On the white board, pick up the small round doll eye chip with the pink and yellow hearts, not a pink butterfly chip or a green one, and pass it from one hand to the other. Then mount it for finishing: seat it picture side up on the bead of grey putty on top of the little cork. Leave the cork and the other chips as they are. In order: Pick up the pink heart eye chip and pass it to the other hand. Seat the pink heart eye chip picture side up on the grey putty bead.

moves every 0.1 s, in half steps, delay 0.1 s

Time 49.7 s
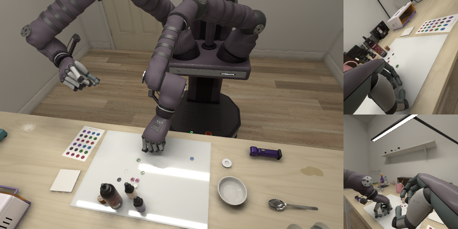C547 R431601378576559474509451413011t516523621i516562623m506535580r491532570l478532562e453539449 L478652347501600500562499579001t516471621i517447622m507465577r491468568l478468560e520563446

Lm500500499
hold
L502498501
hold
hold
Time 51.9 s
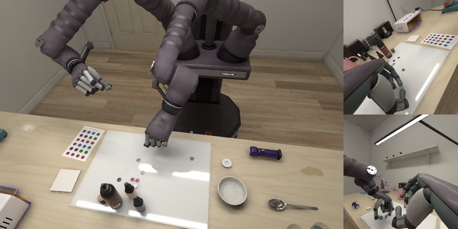C547 R444602372578553467506441419011t516523621i516562623m506535580r491532570l478532562e456537449 L480640347486598516558494582000t517471621i517447623m507465576r491468567l478468560e526556441

R555506477485500493500 L527444490538488533500
R555504477486502496500e514504484 L526452492538488533500
R555504477486502496500 L528456493537488535500
R555504477486502496500 L527462495537488535500
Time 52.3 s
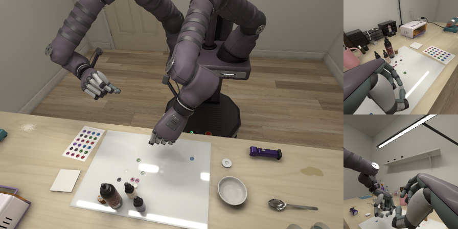C547 R452603368580548463504435424011t516523621i516562623m506535580r491532570l478532562e457537447 L482631346468589534554487583000t517471621i517447623m507465576r491468567l478468560e535552432

R555506477486500496500 L528466493537488535500
R555506477485500493500 L525470494538488533500
R555506477485500493500 L525472494538488533500
R555504477485502493500 L525474494538488533500
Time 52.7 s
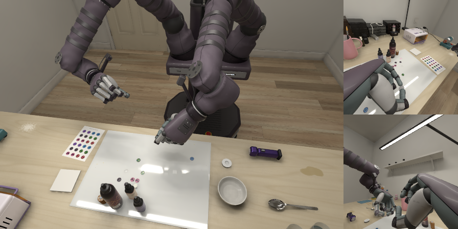C547 R460604363581543459501430429011t516523621i516562623m506535580r491532570l478532562e459538445 L485626346451573547551480584000t517471621i517447623m507465576r491468567l478468560e544550424

R555506477486502496500 L527476495538488533500e544514457
R556506475486502496500 L524478496537488535500
R556506475486500496500 L524480496538488533500
R554506474487500494500 L523482497537488535500
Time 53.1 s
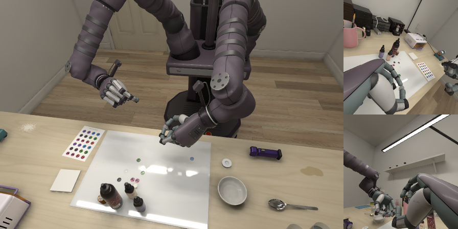C547 R469605359582537456499424435011t516523621i516562623m506535580r491532570l478532562e460539443 L488621345436553556550472582000t517471621i517447623m507465576r491468567l478468560e552551418

R553504476487500494500 L526484497538488533500
R553506476489500495500 L525484498536488532500
R555506477489502495500e516516474 L523486497536488532500
R555506477488502497500 L522484499538488533500
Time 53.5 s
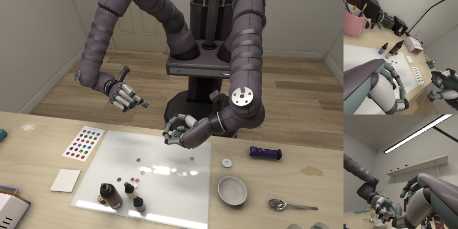C547 R477606355583532454497420440011t516523621i516562623m506535580r491532570l478532562e462541440 L491618345425529560550465579000t517471621i517447623m507465576r491468567l478468560e558553412

R556508475488502497500 L522486499537488535500
R556508475488500497500 L522486499537488535500
R554510474 L522486501537488535500
R551510475495500497500 L520486500536488532500
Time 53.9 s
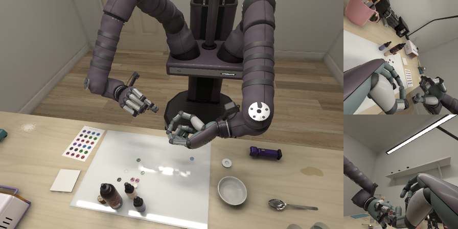C547 R485607351583527451495417445011t516523621i516562623m506535580r491532570l478532562e464543436 L493614344419503558552458575000t517471621i517447623m507465576r491468567l478468560e565555408

R546508477 L517488501533490529500e523516484
R540508481 L514488502528492524500
R531506486 L512492503520494518500
R520504490 L508494502514496513500
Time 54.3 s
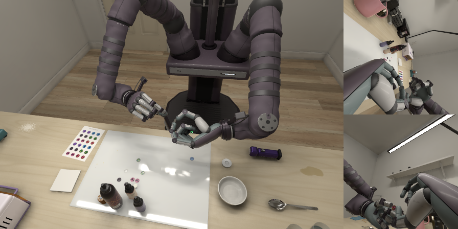C547 R492609347583526451494416446011t516523621i516562623m506535580r491532570l478532562e466546433 L496611344417480552555454570000t517471621i517447623m507465576r491468567l478468560e569557405

R511502494
L504496502505498504500
hold
hold
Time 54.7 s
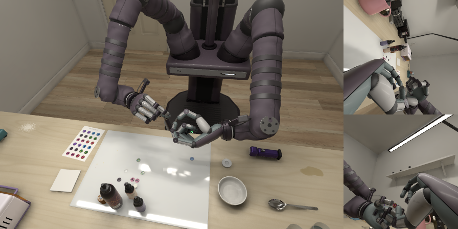C547 R494610346583526451494416446011t516523621i516562623m506535580r491532570l478532562e467546432 L496611344417474550556453568000t517471621i517447623m507465576r491468567l478468560e571558404

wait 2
R507500499
R512502497
R519504493
R522506490
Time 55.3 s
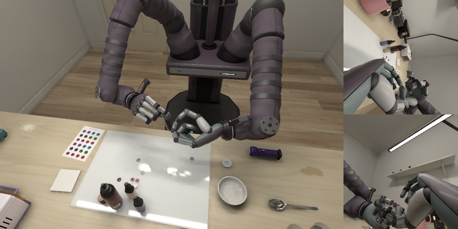C547 R494610345583526451494416446011t516523621i516562623m506535580r491532570l478532562e468546432 L496611344417474549555452568000t517471621i517447623m507465576r491468567l478468560e571558404

R523506489
R522504490
R517502492
R513502495
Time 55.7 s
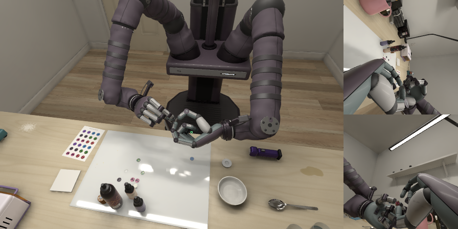C547 R498611343583526451494416446011t516523621i516562623m506535580r491532570l478532562e469547431 L496611344417474549555452568000t517471621i517447623m507465576r491468567l478468560e571558404

hold
hold
hold
hold
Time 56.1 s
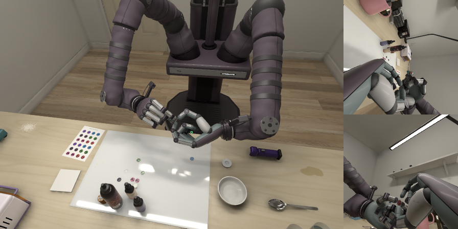C547 R499611343583526451494416446011t516523621i516562623m506535580r491532570l478532562e469548430 L496611344417474549555452568000t517471621i517447623m507465576r491468567l478468560e571558404

R502498501t501505500i501495500
hold
Ri500495500
Ri500495500
Ri500495500
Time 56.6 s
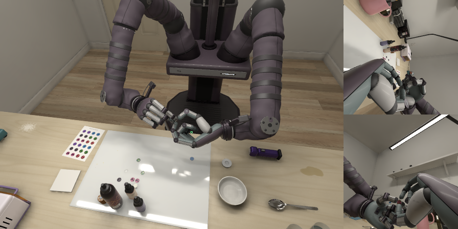C547 R499611342583526451494416446004t516527621i517557623m506535580r491532570l478532562e469548430 L497611344417474549555452568000t517471621i517447623m507465576r491468567l478468560e571558404

Rt500501500i500495500
Rt500503500i500499499
Rt500504500i500500499
hold
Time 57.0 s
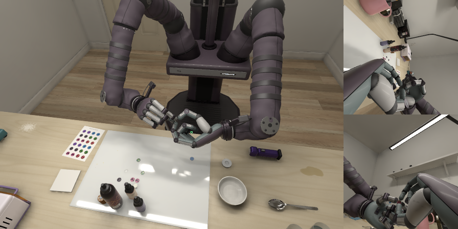C547 R499611342583526451494416446001t516529621i517554624m506535580r491532570l478532562e469548430 L497611344417474549555452568000t517471621i517447623m507465576r491468567l478468560e571558404

Rt501504500
hold
hold
Rt499500499i500498499m500500499r500500499l500500499
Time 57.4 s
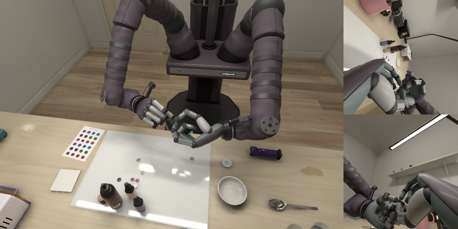C547 R499611343583526451494416446000t517531622i516556623m506535580r491532570l478532562e469548430 L497611344417474549555453568000t517471621i517447623m507465576r491468567l478468560e571558404

Rm500500498r500500498l500500498
Rm500500497r500500497
Rt500500499m500500497l500501498
hold
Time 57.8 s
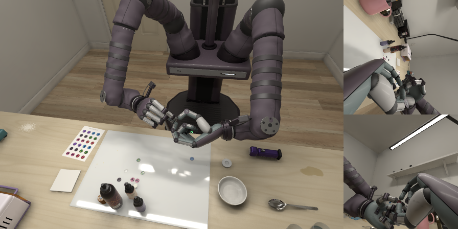C547 R499611342583526451494416446000t517530622i517555622m507535578r491532568l478532561e469548430 L497611344417474549555452568000t517471621i517447623m507465576r491468567l478468560e571558404

hold
hold
Rt500501500r500501499
hold
